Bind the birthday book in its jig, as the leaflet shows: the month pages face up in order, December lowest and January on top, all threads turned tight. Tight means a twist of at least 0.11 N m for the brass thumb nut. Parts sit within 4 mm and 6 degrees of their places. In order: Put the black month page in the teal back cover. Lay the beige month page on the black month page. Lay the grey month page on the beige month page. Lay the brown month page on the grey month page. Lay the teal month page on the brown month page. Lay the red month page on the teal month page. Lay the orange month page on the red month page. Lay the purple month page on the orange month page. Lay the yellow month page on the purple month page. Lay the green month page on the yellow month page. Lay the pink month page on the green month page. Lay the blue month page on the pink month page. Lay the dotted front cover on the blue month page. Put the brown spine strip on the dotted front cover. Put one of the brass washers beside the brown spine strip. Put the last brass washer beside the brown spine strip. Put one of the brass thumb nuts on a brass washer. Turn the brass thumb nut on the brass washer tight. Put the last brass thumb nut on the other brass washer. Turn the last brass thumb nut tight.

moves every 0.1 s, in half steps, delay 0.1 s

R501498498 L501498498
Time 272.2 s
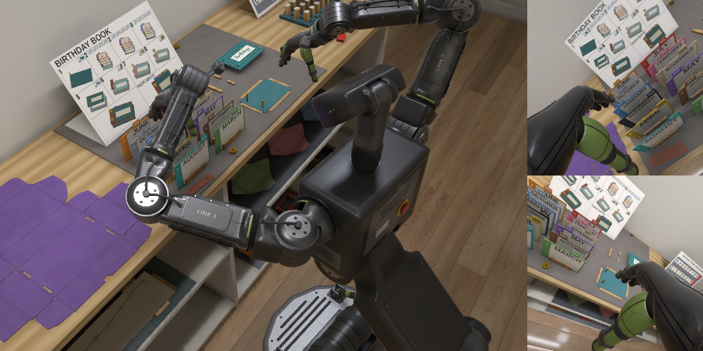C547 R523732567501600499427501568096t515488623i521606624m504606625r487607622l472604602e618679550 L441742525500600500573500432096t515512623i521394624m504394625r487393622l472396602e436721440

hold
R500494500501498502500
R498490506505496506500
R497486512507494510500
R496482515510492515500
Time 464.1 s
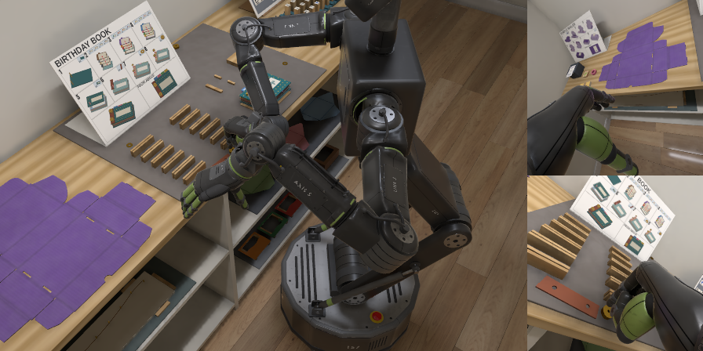C547 R473787551478595521430469565000t521544580i518548625m506544574r490540566l477538560e487718591 L472726439500600500600500497096t515512623i521394624m504394625r487393622l472396602e554708400

hold
hold
hold
Rt500500508i498509502
Rt498493528i497527504
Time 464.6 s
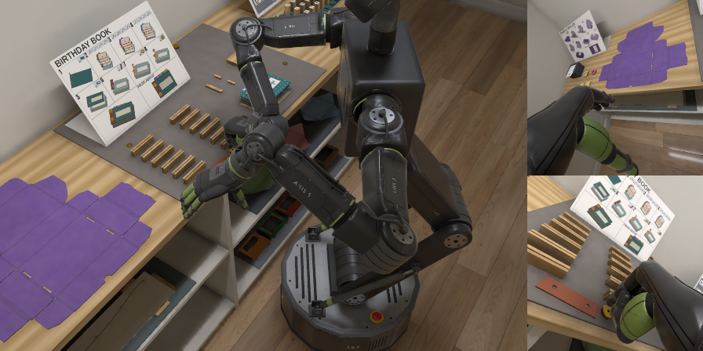C547 R473787551478595521430469565000t521544580i518548625m506544574r490540566l477538560e487718591 L472726439500600500600500497096t515512623i521394624m504394625r487393622l472396602e554709400

Rt496469542i497544502l501501500
Rt495446535i499545500
Rt496451517i500537495
Rt498472502i500523495l501500500
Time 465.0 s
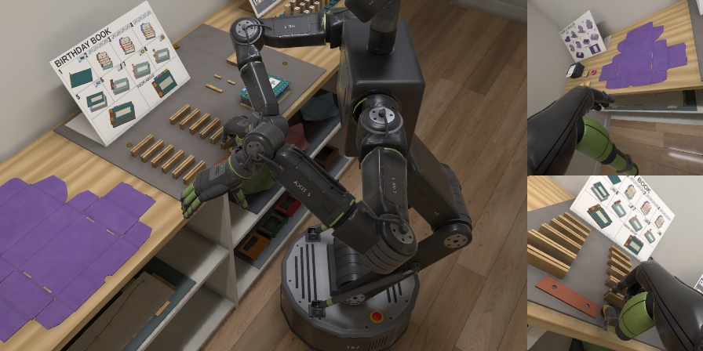C547 R473787551478595522430469565044t516508625i515589628m506544574r490540566l478539560e487718591 L472726439500600500600500497096t515512623i521394624m504394625r487393622l472396602e554709400

Rt499489498
Rt500496499i500506498
hold
hold
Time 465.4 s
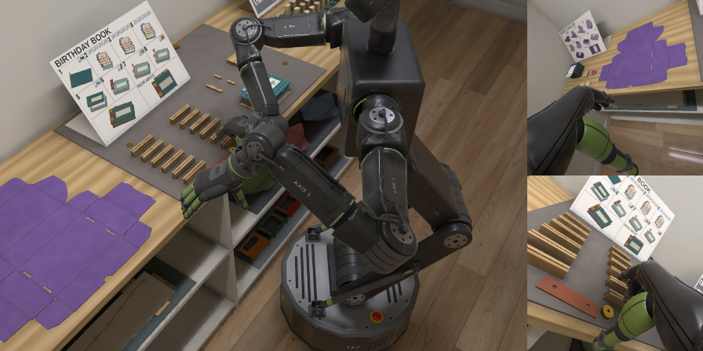C547 R473787551478595522430469565071t515488623i515605624m506544574r490540566l479539560e487718591 L472726439500600500600500497096t515512623i521394624m504394625r487393622l472396602e554709400

hold
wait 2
R501494502497500497500t500505502i500490502
R499490502492500493500t500511501i500483498e499476512
R499486502488500490500t500511501i500484497e499462512
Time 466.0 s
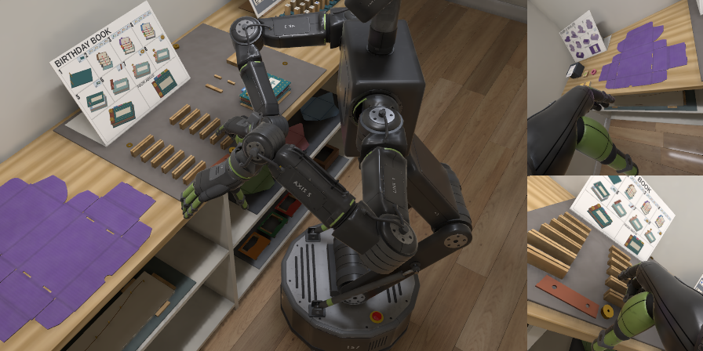C547 R473787551479596520430471565067t515490624i515600625m506544574r490540566l479539560e487716592 L472726439500600500600500497096t515512623i521394624m504394625r487393622l472396602e554709400

R500484500487500486500t500512500i500488489
R500482500486500485500i501488484
R498482499486500485500t500504499i501489487
R496482499486500485500t500501497i501491493
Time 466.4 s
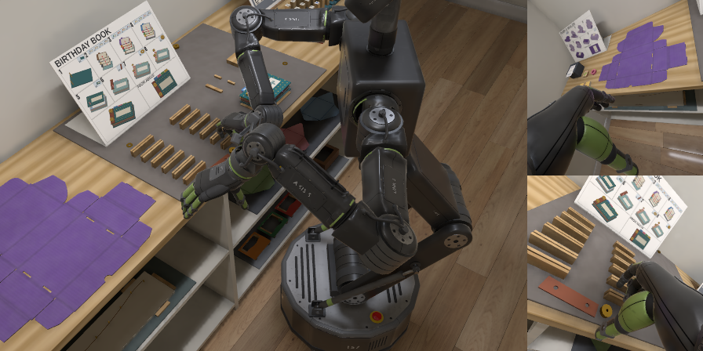C547 R473784550489599510428485567042t515504625i516579611m506544574r490540566l479539560e487711598 L472726439500600500600500497096t515512623i521394624m504394625r487393622l472396602e554709400

R493480496486498485500t500505493i500497498
R485476487489498488500t501511485i501497500
R478476477492498491500t500511484i500498500
R473490471t500510488
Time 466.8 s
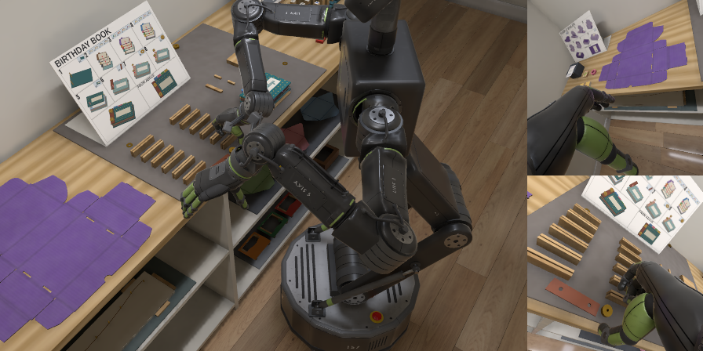C547 R470780548499600501426498568031t516513615i517573608m506544574r490540566l479539560e488708602 L472726439500600500600500497096t515512623i521394624m504394625r487393622l472396602e554709400

R472510469t499502500i500498500
R478528475500498500500t500505501i501493497m500500498r500500498l500500498
R486538485t500502498i500499499m500499500r500500499l500500499
R493538494t501508494i501495498m500500498r500500498l500500498
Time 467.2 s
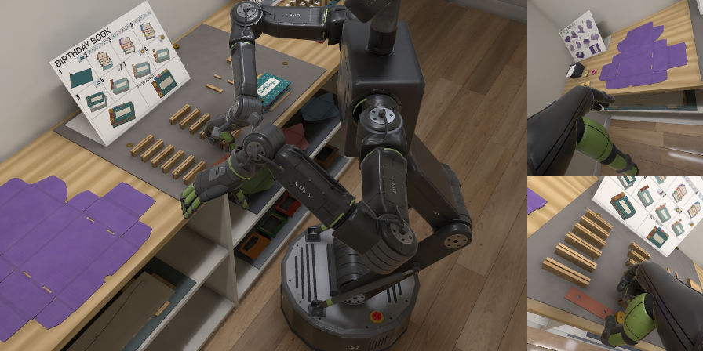C547 R465783541501600500425500567022t516519610i517569606m506544573r490540565l479539559e487711596 L472726439500600500600500497096t515512623i521394624m504394625r487393622l472396602e554709400

R497528497t501512494i501492498m500500497r500500497l501500497
R500516500t501500499i500504501m500500501r500500501l500500501
R501504502t500496501i499506502m500500502
Rr500500502l500500502
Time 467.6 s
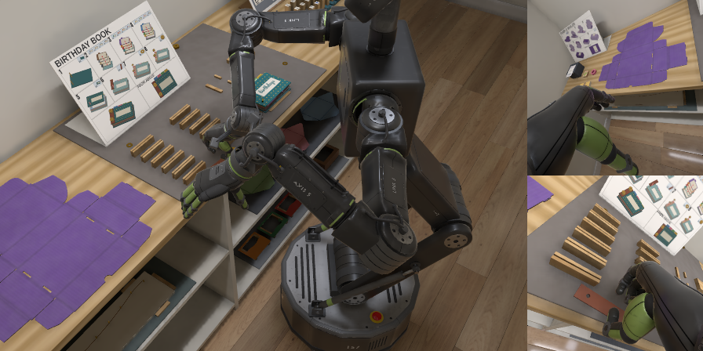C547 R464789540501600500425500566014t517526605i518567606m506543572r490540564l479539558e487714595 L472726439500600500600500497096t515512623i521394624m504394625r487393622l472396602e554709400

Rt500497501r500500501l500500501
hold
hold
R501496502
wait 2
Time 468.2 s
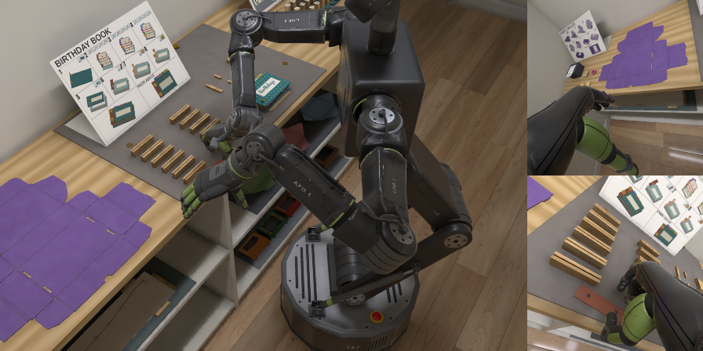C547 R464789541500600500425500566021t517521606i517572607m506544574r490540566l478539560e487714595 L472726439500600500600500497096t515512623i521394624m504394625r487393622l472396602e554709400

hold
R501520502
R501542504500502500500
R501544502
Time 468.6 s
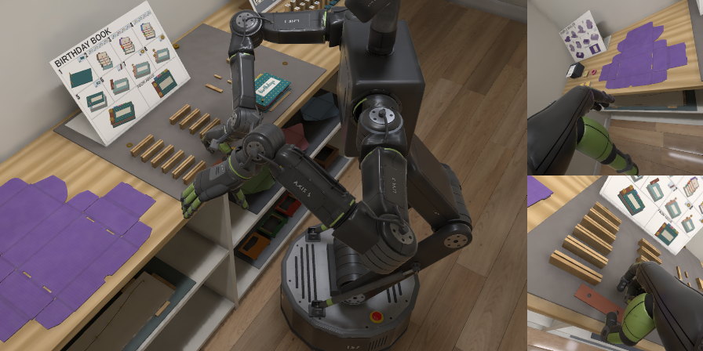C547 R464793541500600500426500567021t517521606i517572607m506544574r490540566l478539560e487716594 L472726439500600500600500497096t515512623i521394624m504394625r487393622l472396602e554709400

R501534502
R501524502
R502518501
R502508501
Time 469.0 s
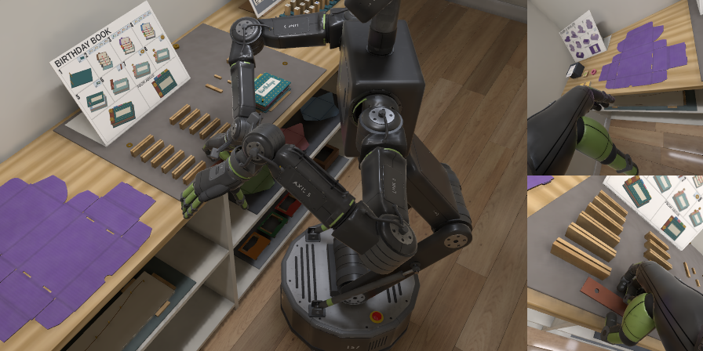C547 R463799541500600500426500567021t517521606i517572607m506544574r490540566l478539560e487720593 L472726439500600500600500497096t515512623i521394624m504394625r487393622l472396602e554709400

hold
Ri500501501
hold
Rt500505500i500496501
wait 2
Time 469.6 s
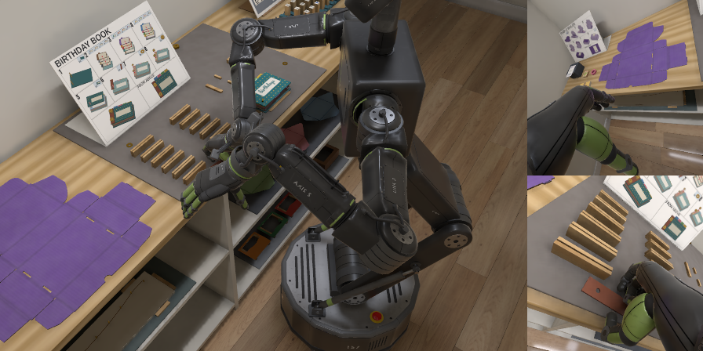C547 R463799541500600500426500567019t517523606i517571607m506544574r490540566l478539560e487720593 L472726439500600500600500497096t515512623i521394624m504394625r487393622l472396602e554709400

Rt501502500i501496500
Ri501496500
Rt501501500i501496500
Rt500502501i500496501
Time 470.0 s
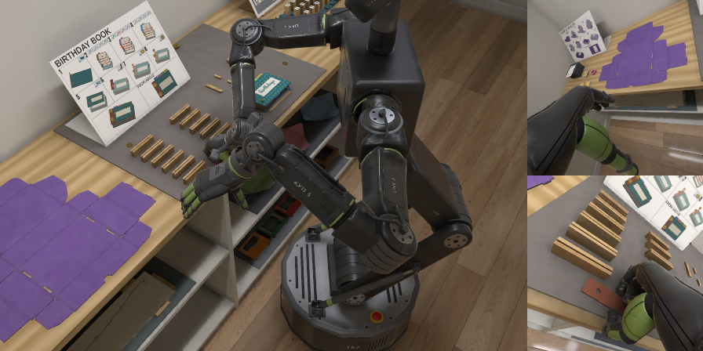C547 R463799541500600500426500567013t517527606i518566607m506544574r490540566l478539560e487720593 L472726439500600500600500497096t515512623i521394624m504394625r487393622l472396602e554709400

Rt501503501i500496501
Rt501504501i500498501
Rt500501499i500499499
R503504503t500503498i500497498m500500497r500500497l501500497
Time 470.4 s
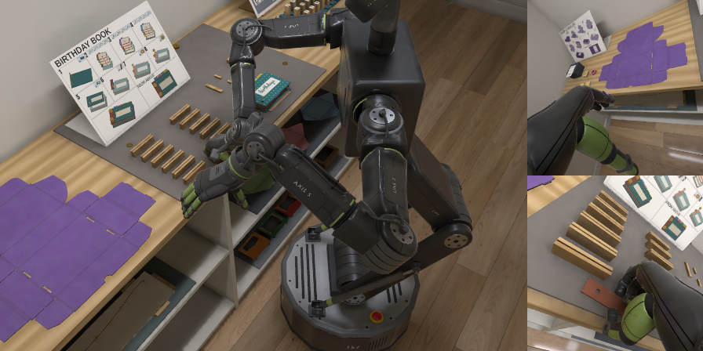C547 R463799541500600500426500567011t517528607i518565608m506544574r490540566l478539560e487720593 L472726439500600500600500497096t515512623i521394624m504394625r487393622l472396602e554709400

hold
Rt501504499i501495499m500500497r500500497
R503498503m500500497r500500497l501501497
R503494503
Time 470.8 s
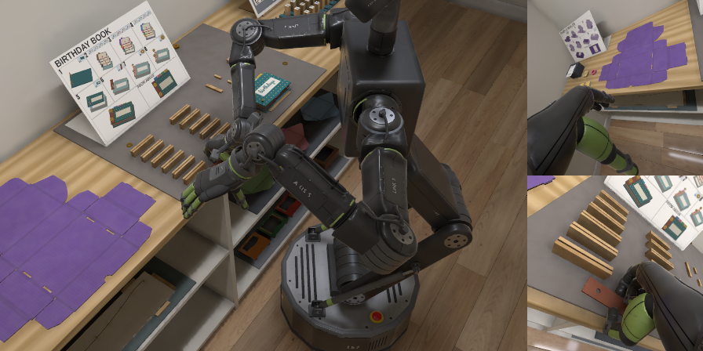C547 R463799541500600500426500567011t517528606i518565607m506544571r490540563l479539557e487720593 L472726439500600500600500497096t515512623i521394624m504394625r487393622l472396602e554709400

R501488502m500500497r500500497
R501480502m500500497r500501497l500500498
R505468506499502502500
R507454512499506502500t500504498m501500497l500501498
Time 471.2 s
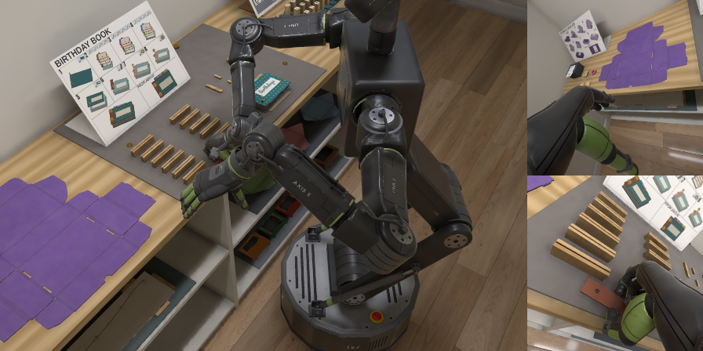C547 R463797541500600500426500567011t518528607i518564608m506544567r490540559l479540554e487718594 L472726439500600500600500497096t515512623i521394624m504394625r487393622l472396602e554709400

R514434525500512500500
R518420539500520500500m500501498r499501499l500501499
R529434558500530500500
R538456578501540498500e509454546
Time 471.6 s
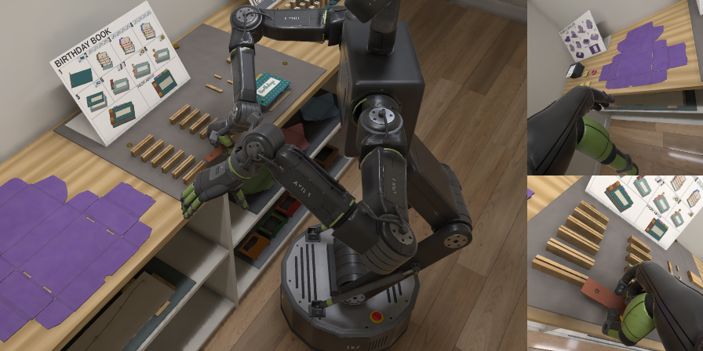C547 R466784546499600500432500574011t518528607i518564608m507544565r490541558l479541552e487711599 L472726439500600500600500497096t515512623i521394624m504394625r487393622l472396602e554709400

R543476589501546498500e512440543
R544484592500548500500e517436542
R544488592500548500500e521442543
R544490594501548498500e525456551
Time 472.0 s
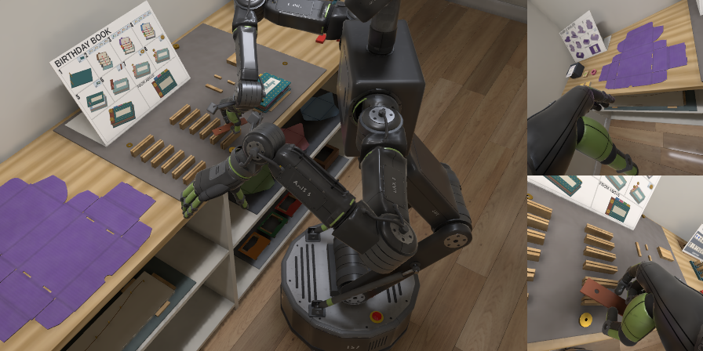C547 R475777566499600500463500593011t518528607i518564608m506545564r490541558l479541552e492697612 L472726439500600500600500497096t515512623i521394624m504394625r487393622l472396602e554709400

R545492594500550500500e528478560
R545496594501550502500e532494570
R545500594503548505500
R544502594502548507500
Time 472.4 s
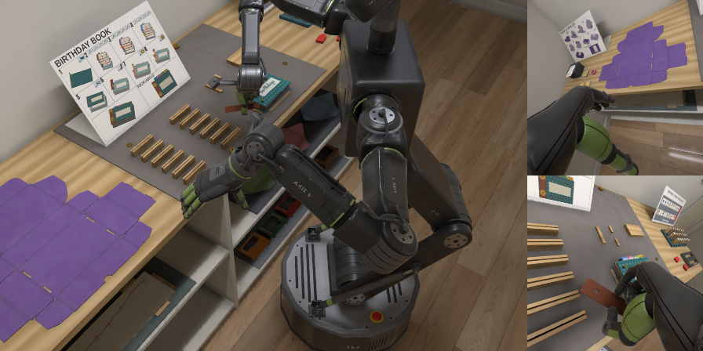C547 R484776586498600500499499600011t518528607i518564608m506545564r490541558l479541552e499694627 L472726439500600500600500497096t515512623i521394624m504394625r487393622l472396602e554709400

R544502594502548507500
R544502594502548507500
R544502592504548507500
R543502589504546509500
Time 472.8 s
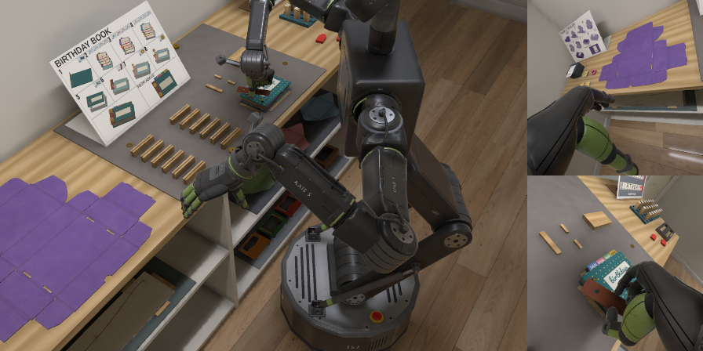C547 R493777606493600504535499594011t518528607i518565608m506545564r490541558l479541552e511697644 L472726439500600500600500497096t515512623i521394624m504394625r487393622l472396602e554709400

R536502575502538507500
R527502556501528504500
R514500529501516502500
R506498508
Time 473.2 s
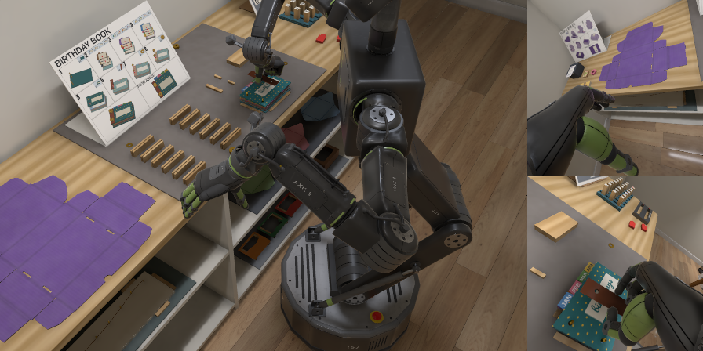C547 R500778621489599507557501582011t518528607i518565608m506545564r490541558l479541552e523699654 L472725439500600500600500497096t515512623i521394624m504394625r487393622l472396602e554709400

hold
hold
hold
hold
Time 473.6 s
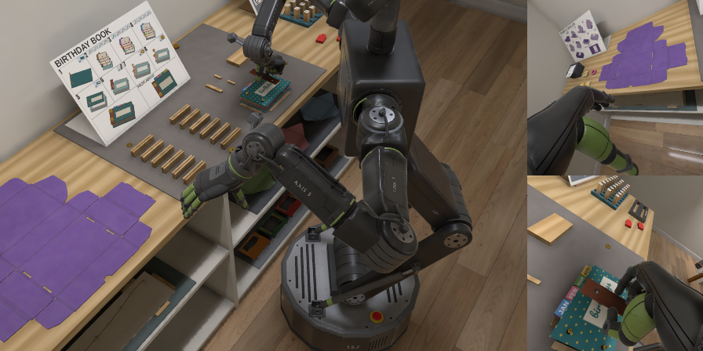C547 R500777621489599508558500581011t518528607i518565608m506545564r490541558l479541552e522699654 L472726439500600500600500497096t515512623i521394624m504394625r487393622l472396602e554709400

R491510489498500499500
R478522475494500498500
R473528469493500496500
R473528469492500498500
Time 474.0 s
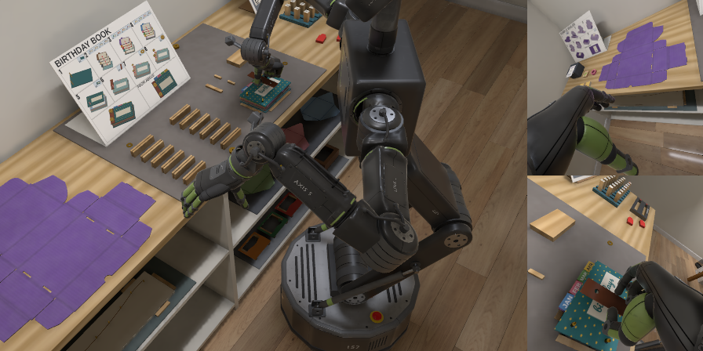C547 R497781617490599505558501581011t518528607i518565608m506545564r490541558l479541552e517700650 L472725439500600500600500497096t515512623i521394624m504394625r487393622l472396602e554709400

R473526469492500498500
R477524472492498498500
R488514484494498498500t499503498r500501499
R497504495
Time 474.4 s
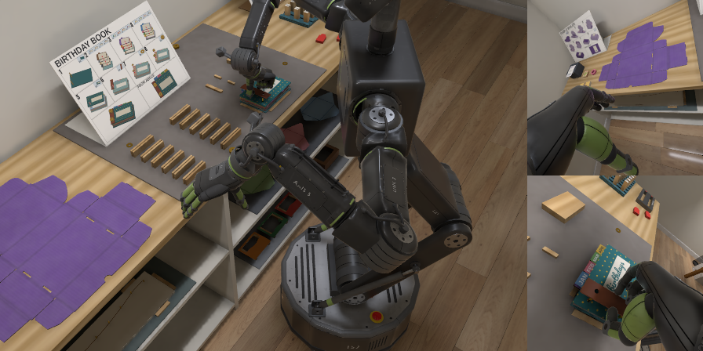C547 R491787611493600500558504581011t518528607i518565608m506545564r490541558l479541552e511703646 L471726439500600500600500497096t515512623i521394624m504394625r487393622l472396602e554709400

hold
hold
R504500501504502499500
R502502501509502498500
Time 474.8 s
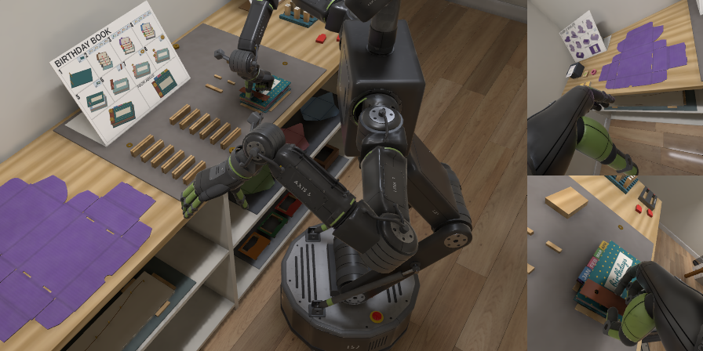C547 R491787611493600500558504581011t517528607i518565608m506545564r490542557l479541552e511703645 L472726439500600500600500497096t515512623i521394624m504394625r487393622l472396602e554709400

R502504501507502498500
R502504501
R503504503
R505506504
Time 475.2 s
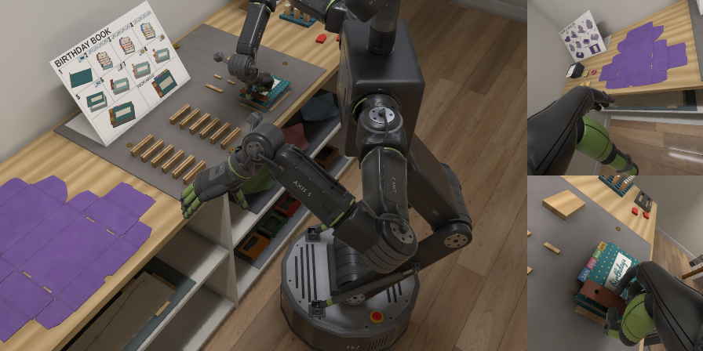C547 R491788611494600504559500581011t517528607i518565608m506545564r490542557l479541552e509704644 L471726439500600500600500497096t515512623i521394624m504394625r487393622l472396602e554709400

R503506503
R502506501
R502504501
R502504501
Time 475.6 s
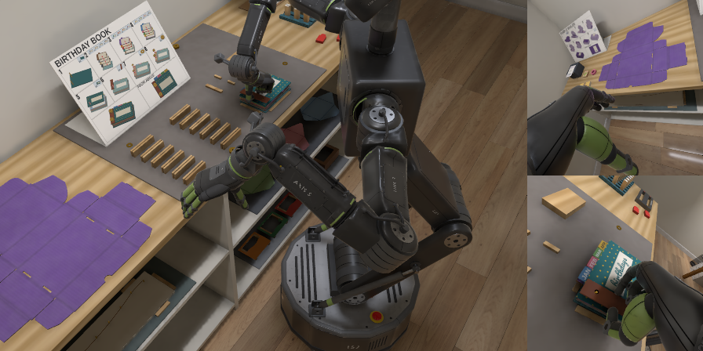C547 R492789611494600504559500581011t517528607i518565608m506545564r490542557l479541552e509705644 L472726439500600500600500497096t515512623i521394624m504394625r487393622l472396602e554709400

hold
hold
hold
R501502502499500502500
R501506502
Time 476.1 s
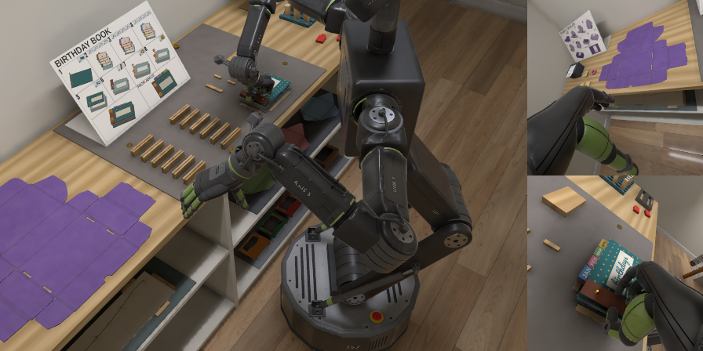C547 R492790611494600504559500581011t517528607i518565608m506545564r490542557l479541552e509705644 L472726439500600500600500497096t515512623i521394624m504394625r487393622l472396602e554709400

R502508501501500502500
R502508501501500504500
R502504501
hold
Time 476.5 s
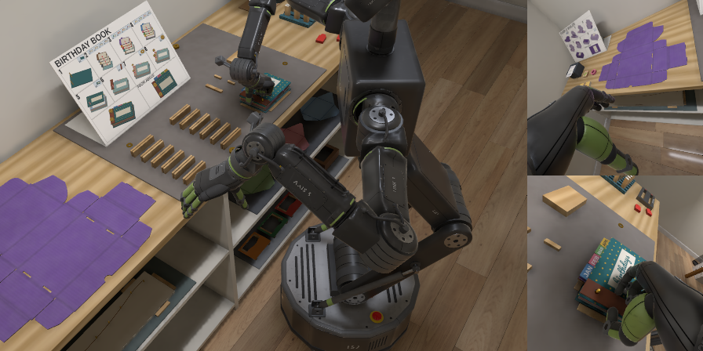C547 R491792611492600504559501581011t517528607i518565608m506545564r490542557l479541552e509706643 L472726439500600500600500497096t515512623i521394624m504394625r487393622l472396602e554709400

hold
Rt499502499i500496499
Rt500501500i500499500
Rt500499500i500501500
Rt500496501i500503500
Rt500495500i500505500
hold
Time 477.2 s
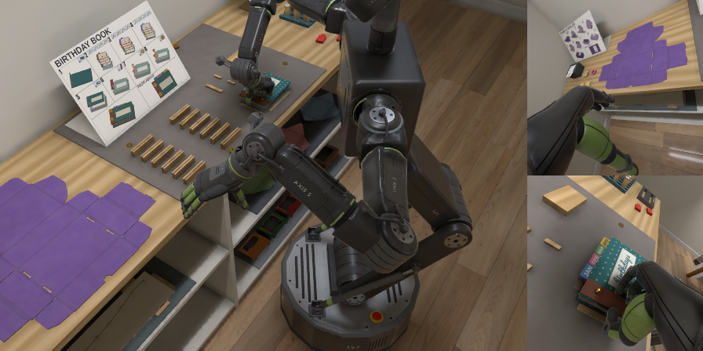C547 R491792611491600504559502581015t517526606i518567607m506545564r490542557l479541552e509706643 L472726439500600500600500497096t515512623i521394624m504394625r487393622l472396602e554709400

hold
hold
Ri499502501
R501492502
R503480505
